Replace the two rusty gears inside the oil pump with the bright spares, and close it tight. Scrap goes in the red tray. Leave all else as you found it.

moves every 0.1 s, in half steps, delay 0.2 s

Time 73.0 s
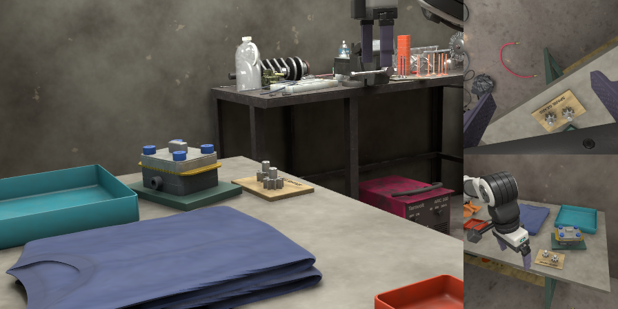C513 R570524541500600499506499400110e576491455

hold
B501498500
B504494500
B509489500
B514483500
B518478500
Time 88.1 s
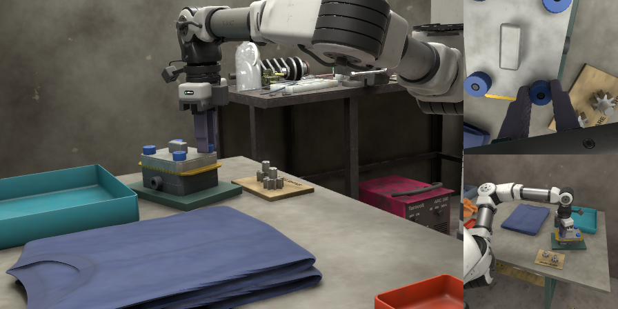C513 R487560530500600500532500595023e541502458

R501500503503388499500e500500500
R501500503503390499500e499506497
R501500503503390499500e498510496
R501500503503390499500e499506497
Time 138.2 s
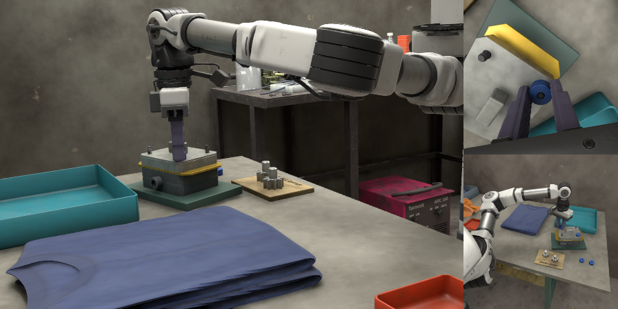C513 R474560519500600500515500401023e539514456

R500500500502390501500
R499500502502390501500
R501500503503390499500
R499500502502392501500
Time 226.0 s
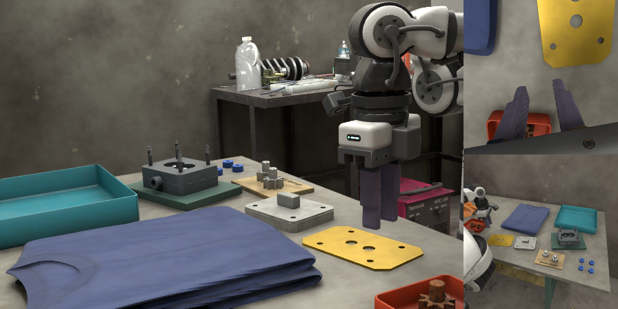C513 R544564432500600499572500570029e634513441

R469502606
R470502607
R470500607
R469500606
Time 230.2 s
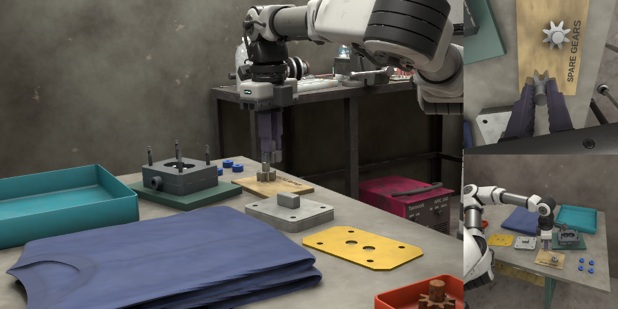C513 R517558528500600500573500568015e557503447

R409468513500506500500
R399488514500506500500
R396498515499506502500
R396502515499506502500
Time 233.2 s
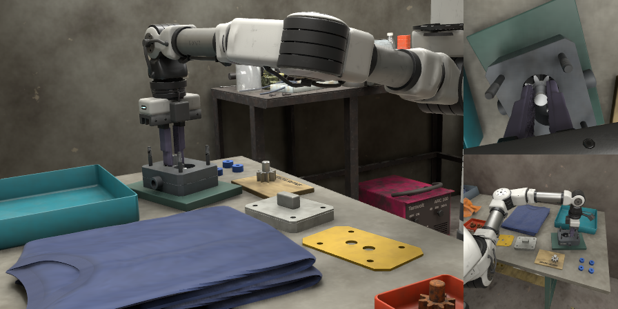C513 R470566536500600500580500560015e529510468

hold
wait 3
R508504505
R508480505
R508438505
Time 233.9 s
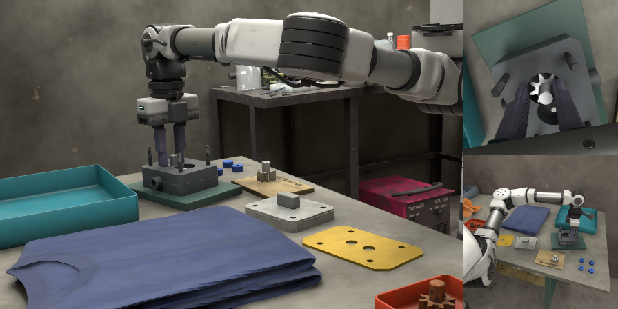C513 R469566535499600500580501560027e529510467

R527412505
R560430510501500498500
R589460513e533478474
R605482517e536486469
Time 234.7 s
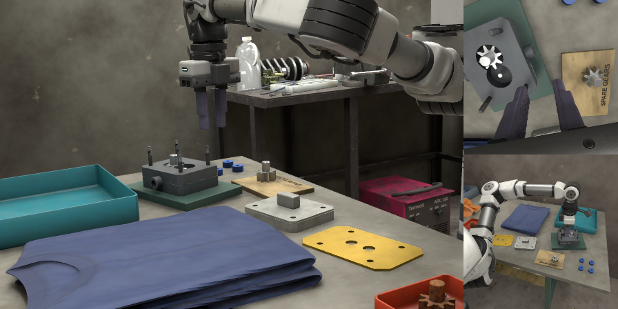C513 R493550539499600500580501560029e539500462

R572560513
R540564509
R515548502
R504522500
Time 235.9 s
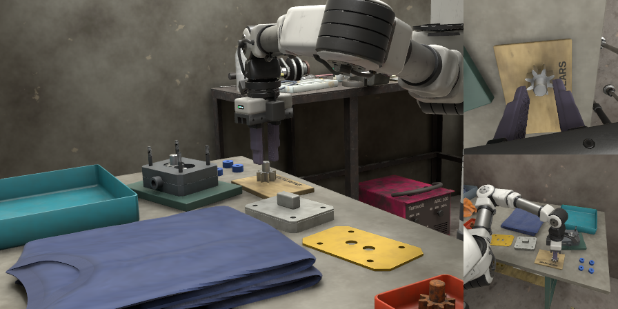C513 R515571542500600500580500560029e542506456

hold
hold
R500500500
R500496500500500500471
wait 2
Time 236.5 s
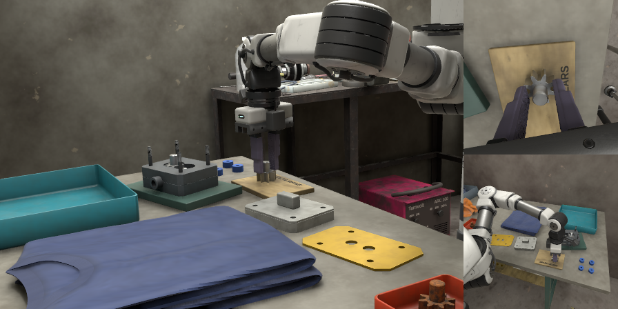C513 R515574542500600500580500560029e542507456

hold
hold
hold
R500496500
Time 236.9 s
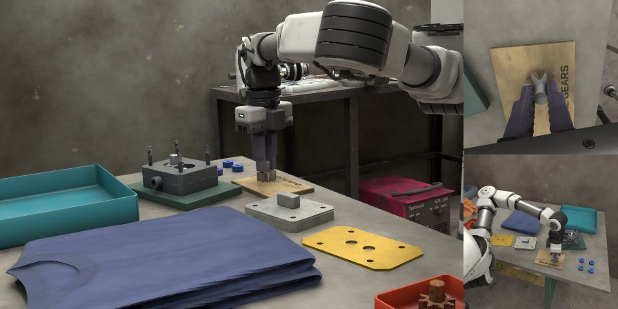C513 R515574542500600500580500560015e542507456

R500480500
R500460500
R498432499500496500500
R492412497500490500500
R472408492500488500500
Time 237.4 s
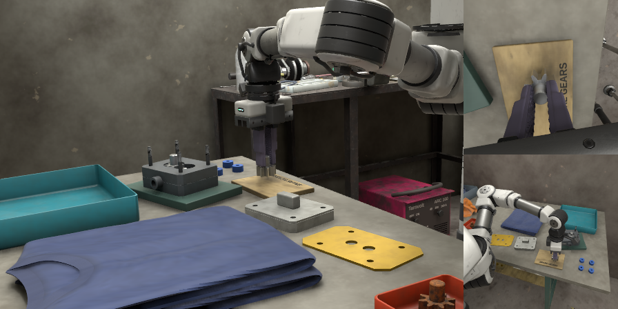C513 R515569542500600500580500560015e542505456

R447416483500488500500
R420446473500488500500
R402474468500486500500
R394494466500486500500
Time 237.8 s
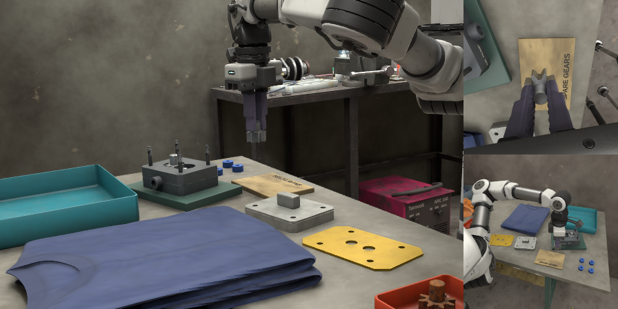C513 R509551540500600500575500566015e545498457

R394504466499486502500
R401520466499488502500
R416538473499488502500
R449552484
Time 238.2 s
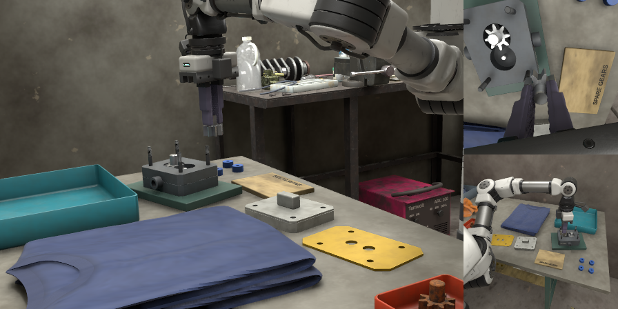C513 R487548534501600501568499573015e541498461

R483554494
R498534499
hold
hold
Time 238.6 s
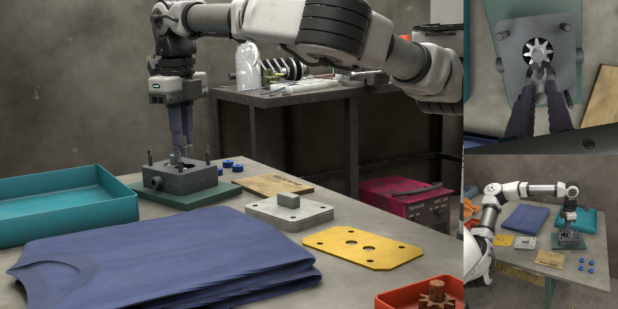C513 R475557530500600500564500577015e536504463

hold
R502506501
R502512501
R500512500
R500510500
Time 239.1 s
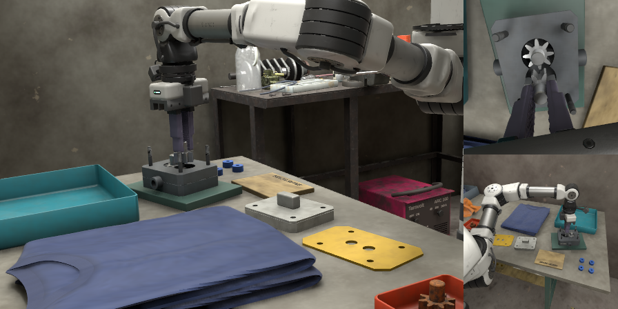C513 R476559530500600500564500577015e536504462

R500508500
R501506498
R501504498
hold
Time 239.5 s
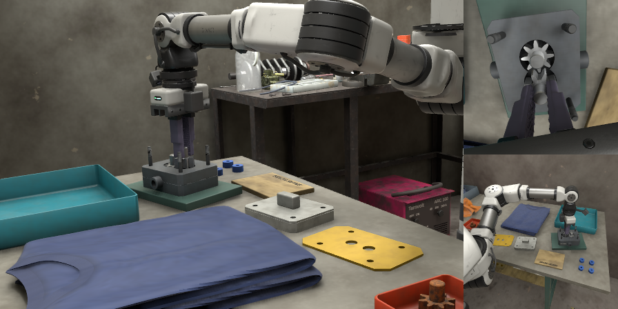C513 R476562530500600500564500577015e536506462

hold
hold
R500508500
R500518500
R500522500
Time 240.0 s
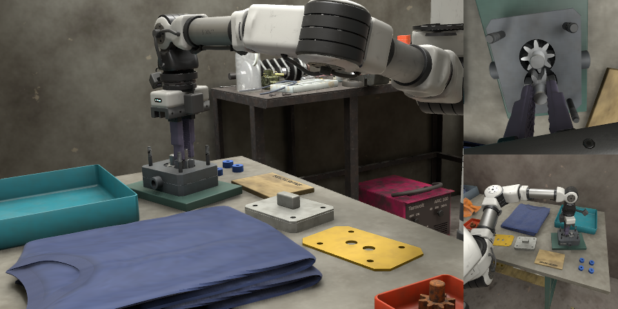C513 R476562529500600500564500577015e536506462

R500518500
R500510500
R500504500
hold
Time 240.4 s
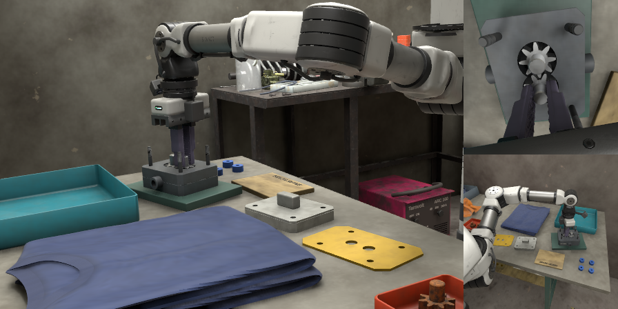C513 R476566530500600500564500577015e536508462

hold
R500502500
R500500500500500500514
hold
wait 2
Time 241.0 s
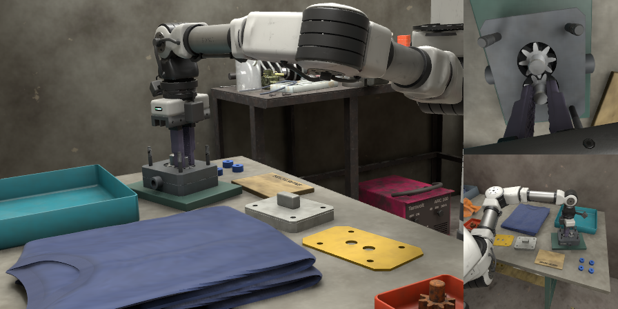C513 R476566530500600500564500577015e536508462

R500492500
R500456500
R505420496500500500540
R527422472500502500540e532470483
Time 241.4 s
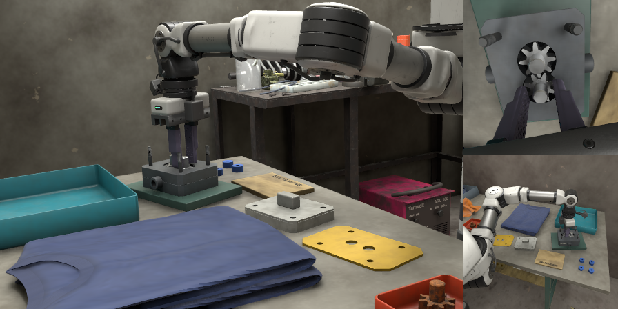C513 R476565530500600500564500577029e536507462

R550450444500504500540e556484457
R563476426500506500540e572498442
R570492423500506500538
R571500422498504499500
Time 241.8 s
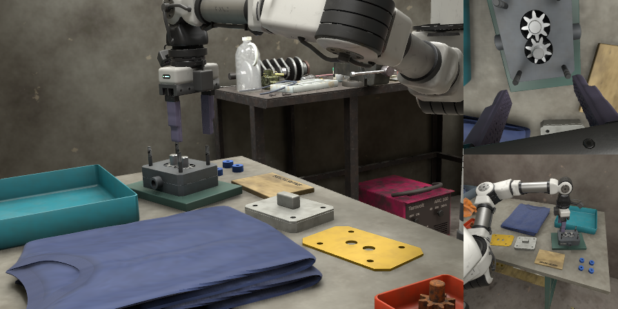C513 R483551522499600500566500575079e543502458

R572500420498504499500
R572500420501506498500
R571500422501506498500
R571502422498506499500
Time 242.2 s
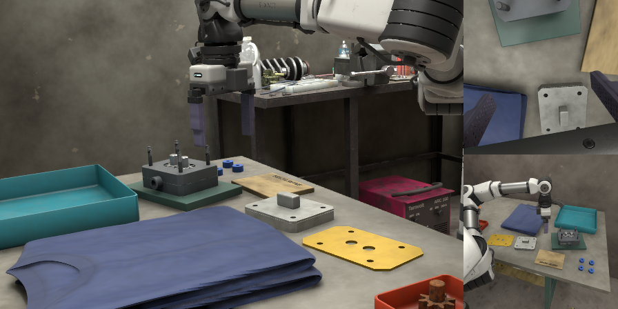C513 R498550505499600500569501573110e561503445

R571502422498506499500
R572500420
R569500421501504498500e612496491
R569500421498506499500e614492499
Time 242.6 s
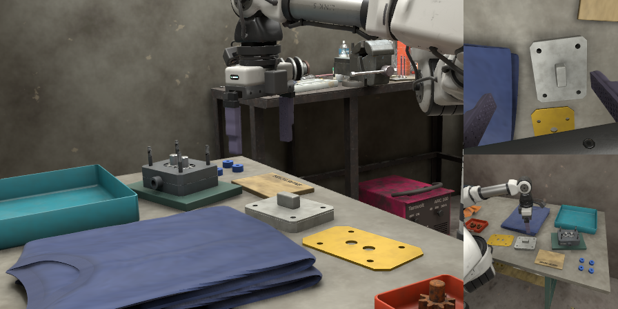C513 R513550488499600500572500570110e583508436

R571500422498506499500e607506504
R571502422498506499500e609498515
R569504421498506499500e606498520
R566520426e594516519
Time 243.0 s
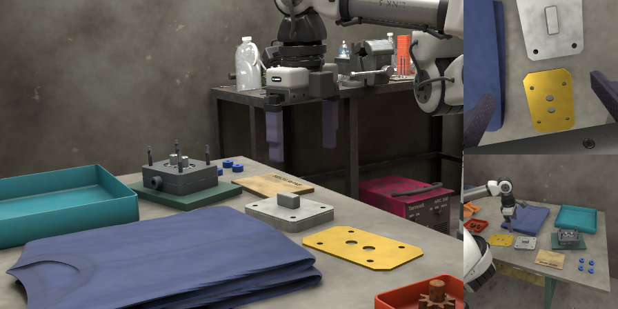C513 R528550471499600500575500567110e607509435

R558544435501504498500e582510524
R541570455501506498500e560516517
R523584474498506499500e535530505
R509580489
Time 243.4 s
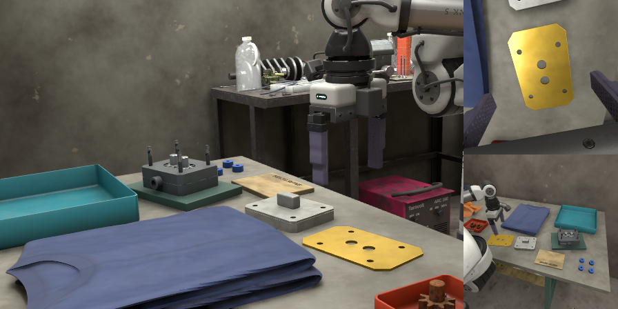C513 R541557455500600501577500564110e628511439

R502562497500502500500
R500532500500502500500
R499510502
hold
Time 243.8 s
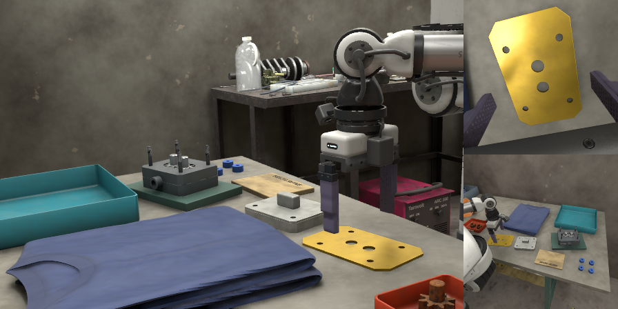C513 R543572453500600501579500562110e633517440

hold
R500524500
R500544500
R500542500
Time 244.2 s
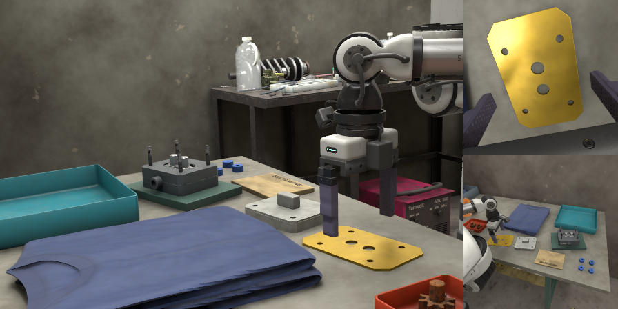C513 R543573453500600500579500561110e633518439

R500528500
R500514500
hold
hold
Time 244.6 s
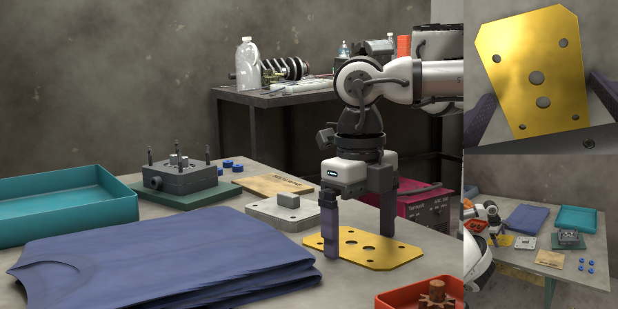C513 R543581453500600500579500561110e633522439

R500500500500500500460
R500500500500500500460
R500500500500500500460
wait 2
R500500500500500500460
R501500498500500500490
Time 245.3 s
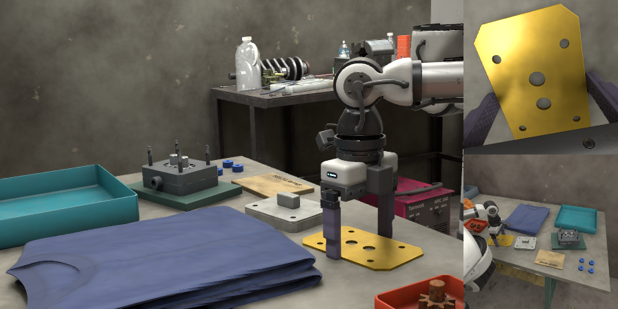C513 R543581454500600500579500561100e633522439

R501500498500500500490
R500500500500500500490
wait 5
R500480500
R500458500
R500430500500498500500
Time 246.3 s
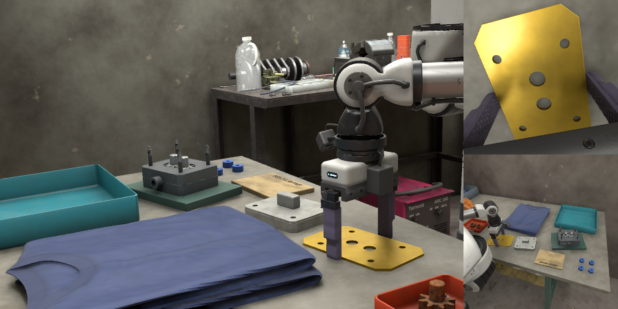C513 R543581454500600500579500561100e633522439

R498408503
R486400515500498500500
R471406531499498502500
R452434553500498500500
